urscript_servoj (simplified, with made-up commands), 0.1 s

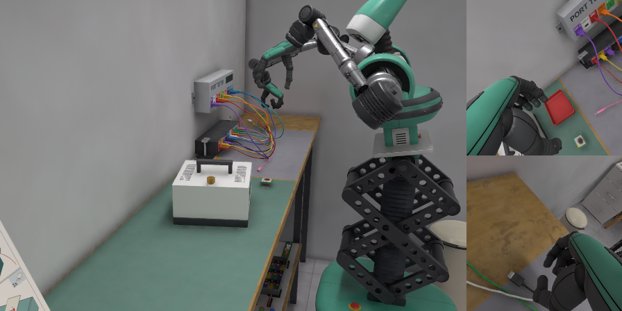R joints 126 34 -130 82 -69 101 12, 527 -287 93, 20 -11 -97, -87 -47 -12, 5, tips 18 33 107, 18 62 108, 6 43 74, -10 40 66, -22 39 60. L joints -29 85 85 131 94 -97 36, 373 331 307, 0 0 -100, -100 0 0, 61, tips 15 -9 125, 21 -85 126, 4 -85 125, -12 -86 122, -27 -87 110. Torso joints 188. Base. Camera 54 1741 538, 29 -91 -30, -95 -31 1
right: servoj([2.2056, 0.5905, -2.2627, 1.4233, -1.2107, 1.7694, 0.2143])
right: rq_move(242)
right: set_thumb([0.018, 0.033, 0.107])
right: set_index([0.018, 0.062, 0.108])
right: set_middle([0.006, 0.043, 0.074])
right: set_ring([-0.010, 0.040, 0.066])
right: set_little([-0.022, 0.039, 0.060])
left: servoj([-0.4982, 1.4797, 1.4804, 2.2869, 1.6476, -1.6895, 0.6296])
left: rq_move(94)
left: set_thumb([0.015, -0.009, 0.125])
left: set_index([0.021, -0.085, 0.126])
left: set_middle([0.004, -0.085, 0.125])
left: set_ring([-0.012, -0.086, 0.122])
left: set_little([-0.027, -0.087, 0.110])
set_torso([0.188])
set_base([0.000, 0.000, 0.0000])

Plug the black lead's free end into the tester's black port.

right: servoj([2.1011, 0.5577, -2.2560, 1.2926, -1.1819, 1.7215, 0.2461])
right: set_thumb([0.017, 0.033, 0.107])
right: set_index([0.018, 0.061, 0.108])
right: set_middle([0.006, 0.044, 0.074])
right: set_ring([-0.010, 0.041, 0.066])
right: set_little([-0.021, 0.039, 0.059])
left: servoj([-0.4951, 1.4813, 1.4835, 2.2856, 1.6508, -1.6931, 0.6304])
left: set_index([0.021, -0.084, 0.126])
left: set_middle([0.004, -0.084, 0.125])
left: set_little([-0.027, -0.087, 0.109])
set_base([0.000, 0.000, 0.0002])
